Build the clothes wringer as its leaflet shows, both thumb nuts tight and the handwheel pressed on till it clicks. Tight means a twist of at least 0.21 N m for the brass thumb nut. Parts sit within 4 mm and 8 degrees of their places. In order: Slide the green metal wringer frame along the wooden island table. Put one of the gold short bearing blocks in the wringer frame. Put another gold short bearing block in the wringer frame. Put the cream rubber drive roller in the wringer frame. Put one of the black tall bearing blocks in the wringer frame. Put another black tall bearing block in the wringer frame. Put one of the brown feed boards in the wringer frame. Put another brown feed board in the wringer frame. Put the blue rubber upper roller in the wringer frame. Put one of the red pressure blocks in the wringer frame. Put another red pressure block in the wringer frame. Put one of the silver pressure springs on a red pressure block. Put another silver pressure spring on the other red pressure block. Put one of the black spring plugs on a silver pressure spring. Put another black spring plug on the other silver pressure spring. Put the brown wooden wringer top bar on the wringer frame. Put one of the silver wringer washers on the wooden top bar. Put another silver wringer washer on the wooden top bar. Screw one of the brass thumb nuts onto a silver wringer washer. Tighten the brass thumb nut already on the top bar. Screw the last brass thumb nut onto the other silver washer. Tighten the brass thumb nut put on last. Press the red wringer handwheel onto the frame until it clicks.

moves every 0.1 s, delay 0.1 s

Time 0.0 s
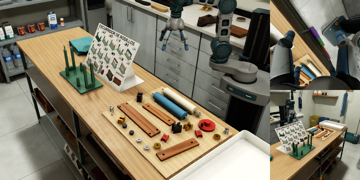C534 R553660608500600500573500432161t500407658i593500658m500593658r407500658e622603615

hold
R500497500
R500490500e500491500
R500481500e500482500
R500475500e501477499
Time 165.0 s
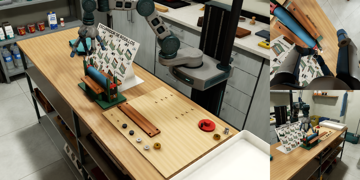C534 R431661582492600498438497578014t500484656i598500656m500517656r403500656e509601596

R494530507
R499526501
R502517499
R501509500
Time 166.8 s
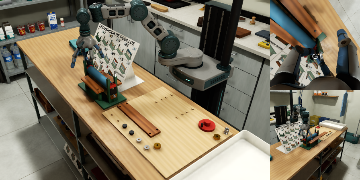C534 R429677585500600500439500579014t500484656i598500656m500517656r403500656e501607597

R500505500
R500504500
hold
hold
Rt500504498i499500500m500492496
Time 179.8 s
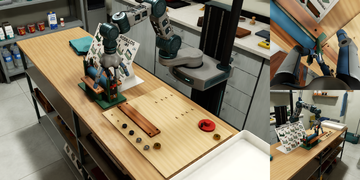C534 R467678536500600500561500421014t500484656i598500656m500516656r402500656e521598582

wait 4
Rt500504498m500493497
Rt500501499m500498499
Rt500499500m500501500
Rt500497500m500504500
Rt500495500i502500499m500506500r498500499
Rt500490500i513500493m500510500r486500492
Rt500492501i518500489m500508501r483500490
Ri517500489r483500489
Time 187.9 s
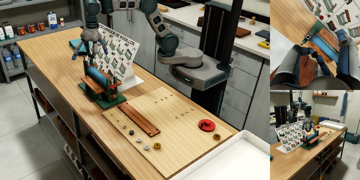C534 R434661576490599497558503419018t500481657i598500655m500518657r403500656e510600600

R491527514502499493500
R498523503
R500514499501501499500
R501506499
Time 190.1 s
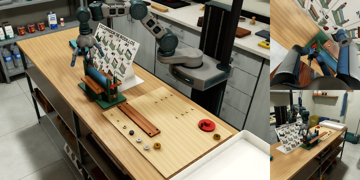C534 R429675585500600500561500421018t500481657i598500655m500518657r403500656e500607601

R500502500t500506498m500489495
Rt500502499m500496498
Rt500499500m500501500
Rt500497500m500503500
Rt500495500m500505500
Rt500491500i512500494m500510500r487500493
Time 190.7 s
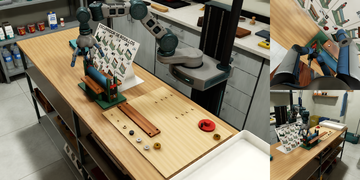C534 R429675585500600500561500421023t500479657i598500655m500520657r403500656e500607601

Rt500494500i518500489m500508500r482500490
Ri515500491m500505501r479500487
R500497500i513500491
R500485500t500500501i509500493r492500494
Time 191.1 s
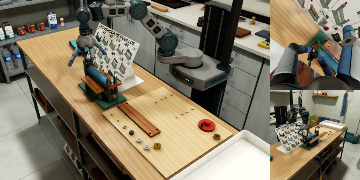C534 R429675585500600500561500421038t500472657i614500646m500528657r384500645e500607601

R501473499500500501500i508500493r494500495
R505467493499499505500i506500495
R511468484498498509500r497500497
R520479467497502509500
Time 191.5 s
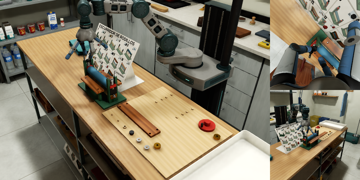C534 R430664583495600499561503421038t500472658i623500639m500529658r377500639e502605601

R528492451496507506500
R532500442497510502500
R532500442497511499500
R532500443497511498500
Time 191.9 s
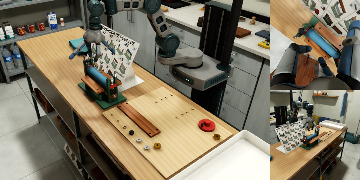C534 R442661563487599496552503415038t500472658i624500638m500529658r376500639e516597596

R532500444497512497500
R533500442497512498500
R532500442497512498500
R532502443498512498500
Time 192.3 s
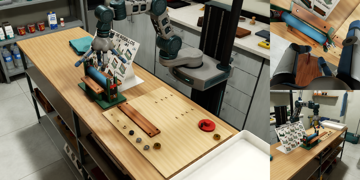C534 R456660538489599493536498407038t500472658i624500638m500529658r376500639e522596585

R532506443498512497500
R531513444499512497500
R530520446500513496500
R528527448500514495500
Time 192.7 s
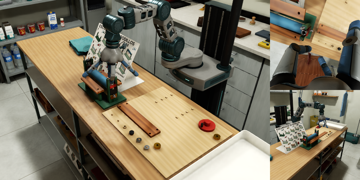C534 R470664514492599494518495402038t500472658i624500638m500529658r376500639e526598572

R527533450501514495500
R526537453502515496500
R525540454502516497500
R524541455501516497500
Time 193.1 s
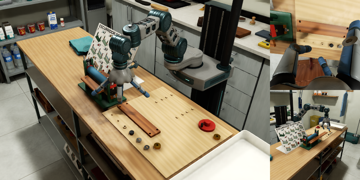C534 R482679493498600498495498400038t500472658i624500638m500529658r376500639e526607555

R523541457501515498500
R521538462500512499500
R517533469499508500500
R510524482
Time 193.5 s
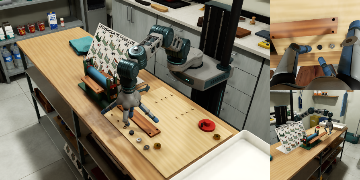C534 R492696476500600501475501403038t500472658i624500638m500529658r376500639e528619539

R503515492
R500508498
hold
R500500500
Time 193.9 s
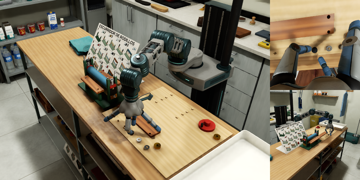C534 R494702473500600500474500404038t500472658i624500638m500529658r376500639e529624534

hold
hold
R500509501
R500517502501500500500
R500518502
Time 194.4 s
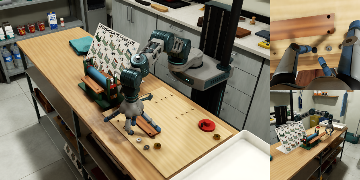C534 R494703473500600499474499403038t500472658i624500638m500529658r376500638e529624535

R500513500
R500506500
R500502500
R500500500
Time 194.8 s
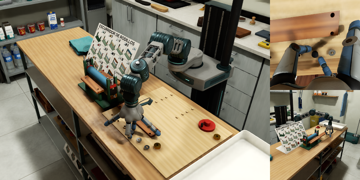C534 R494709473500600500474500403038t500472658i624500638m500529658r376500639e528626534

hold
Rt500506500m500493500
Rm500489500
Rt500506500m500494500
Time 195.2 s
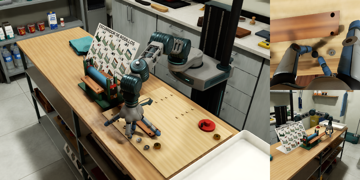C534 R494709473500600500474500403032t500475658i624500638m500525658r376500639e528626534

Rt500506500m500494500
Rt500504499i499500501m500496498
Rt500507497i497500502m500490496r502500502
Rt500509495i494500506m500485492r506500505
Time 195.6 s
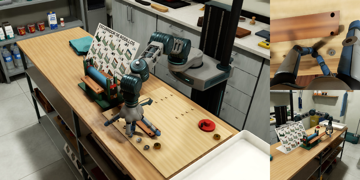C534 R494709473500600500474500403020t500480658i624500638m500519658r376500639e528626534

Ri493500506m500485493r507500506
Rt500509496i493500505m500485493r507500506
Ri493500505r507500505
Ri493500505m500485492r507500505
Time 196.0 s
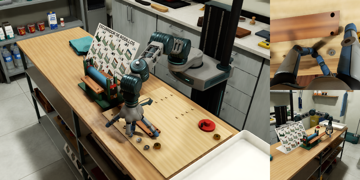C534 R494709473500600500474500403018t500482657i616500645m500518657r384500645e528626534

R500498501i493500505r507500505
R499487502i493500505r507500505
R497475506500499500500i493500504r507500504
R492467519500493500500i493500504m500485493r503500502
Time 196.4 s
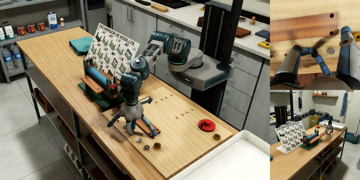C534 R493705473500600500474500403017t500481657i608500651m500518657r392500651e529625534

R487465532500486500500
R483464542500478500500i495500503r502500501
R481464546501472500500i496500502r501500500
R481464547501470499500
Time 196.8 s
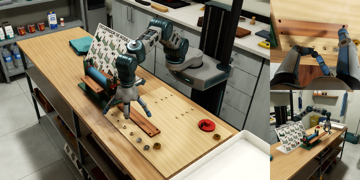C534 R487690487499600499498499400018t500481657i601500655m500518657r395500653e527613545

R480465548501472499500r502500501
R480465548500475500500i499500500r505500502
R480466548499477501500e496482541
R480468550499479502500e498484542
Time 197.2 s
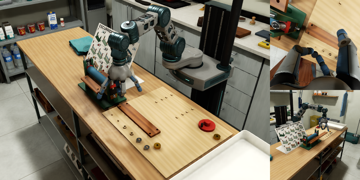C534 R479675507499600499538499407017t500481657i598500655m500518657r399500654e525603562

R479472551500482503500i499500500r503500501e500486539
R479482550501486501500e497491532
R481494546503490498500
R486507533503495497500
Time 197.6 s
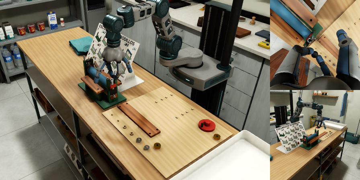C534 R470666529497600498559500419017t500481657i597500656m500518657r402500655e524597579

R492514517502499498500
R497515506501501499500
R499511501
R500506500
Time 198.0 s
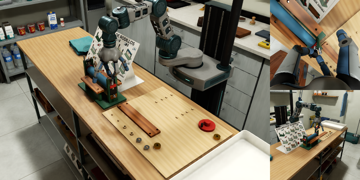C534 R467671536500600500561500421017t500481657i597500656m500518657r403500655e522597583

hold
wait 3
R501500500
R501501500
R501502500
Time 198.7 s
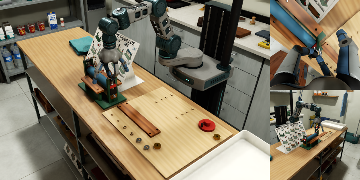C534 R467672536500600500561500421017t500481657i597500656m500518657r403500655e521598582

R501503500
R500503500
R500503500
R500503500
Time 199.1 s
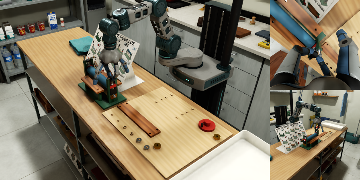C534 R467673536500600500561500421017t500481657i597500656m500518657r403500655e522598582

R500503500
R500504500
R500504501
hold
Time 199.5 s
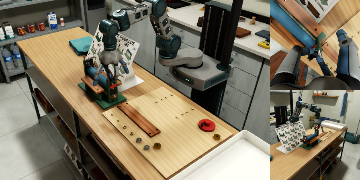C534 R467674536500600500561500421017t500481657i597500656m500518657r403500655e521598582

R500500500
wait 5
Rt500508496m500487493
Rt500503498m500494497
Rt500499500m500501500
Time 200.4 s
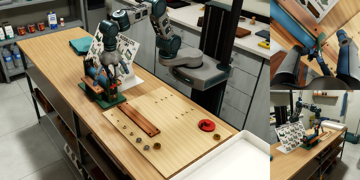C534 R467675536500600500561500421018t500481657i597500656m500518657r403500655e521598582

Rt500498500m500503500
Rt500496500m500504500
Rt500487500i510500495m500514500r490500495
Rt500476500i515500492m500524500r482500490
Rt500479500i519500489m500523500
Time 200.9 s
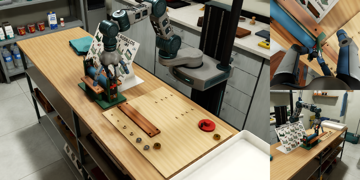C534 R467675536500600500561500421030t500475657i599500655m500524657r401500655e521598582

Rt500487500i517500488r486500491
Ri512500491r489500491
R500499500i507500494
R500490500r495500495
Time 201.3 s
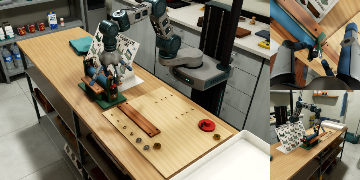C534 R467675536500600500561500421073t500454657i620500642m500546658r381500643e521598582

R500477500i502500498
R501465500499500501500
R503458498498500503500i501500499
R514467486496506505500
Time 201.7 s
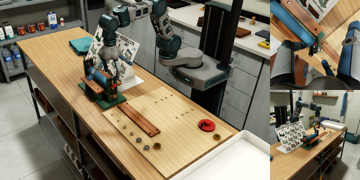C534 R467666536499600499561500421074t500454657i623500639m500547657r377500639e523597583

R528487470495515505500
R533509463497524501500
R530525465501532496500
R524532471502536493500
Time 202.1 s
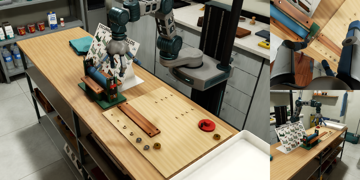C534 R477659525493600495543498410074t500453657i624500638m500547657r376500638e531594581

R522532474502537494500
R521529477501538497500
R519527479501538499500
R518526480500538499500
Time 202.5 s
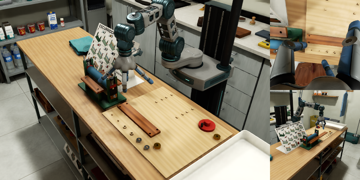C534 R487673514499600500490500401074t500453657i624500638m500547657r376500638e531597570

R517525480499538500500
R518528479499537500500
R520531478499536500500
R517536481500527500500
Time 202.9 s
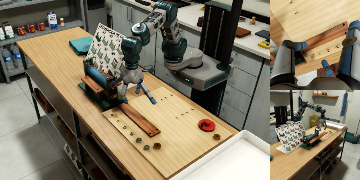C534 R495684505500600500438500421074t500453657i624500638m500547657r376500638e534599562

R512539486500514500500
R507533493499505500500
R502522498
R500511500
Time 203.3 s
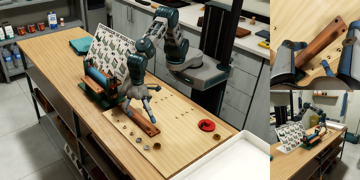C534 R500700499500600501419501441074t500453657i624500638m500547657r376500638e534603554

hold
R500501500500500500500
R500500501
hold
hold
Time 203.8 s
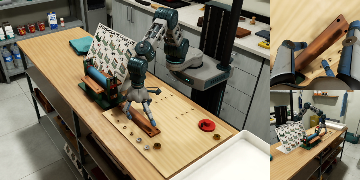C534 R500703499500600500419500441074t500453657i624500638m500547657r376500638e534603553

R500506501
R501513502
R501515502
R500513501
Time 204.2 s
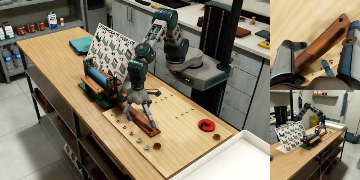C534 R501706500500600500420500441074t500453657i624500638m500547657r376500638e533604553

R500510501
R500508500
R500504500
hold
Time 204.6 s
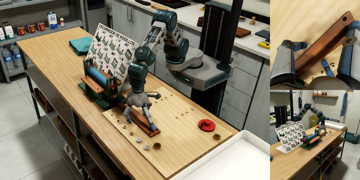C534 R501709500500600500419500441074t500454657i624500638m500546657r376500638e532605551

R500503500500500500500
hold
Rt500505500m500495500
Rt500511500m500489500
hold
Rt500503499m500495499
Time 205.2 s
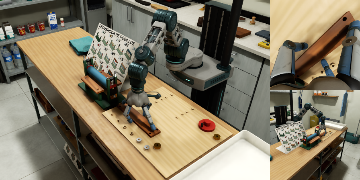C534 R501709500500600500420500441063t500459657i624500638m500541657r376500638e532605551

Rt500510497i498500502m500483495r502500502
Rt500517494i494500505m500472489r506500505
Rt500519493i493500506m500471488r507500506
Rt500517495i504500496r496500496
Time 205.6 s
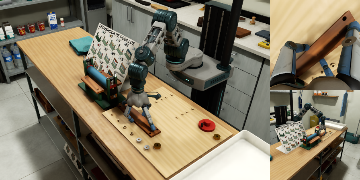C534 R501710500500600500419500441053t500463656i620500642m500535656r380500642e532605551

Ri504500496r496500496
hold
Ri503500497r497500497
hold
hold
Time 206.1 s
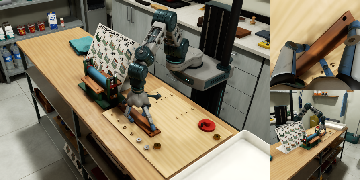C534 R501710500500600500419500441053t500464656i624500638m500535656r376500638e532605551

hold
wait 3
R500489501
R500473501
R500454500
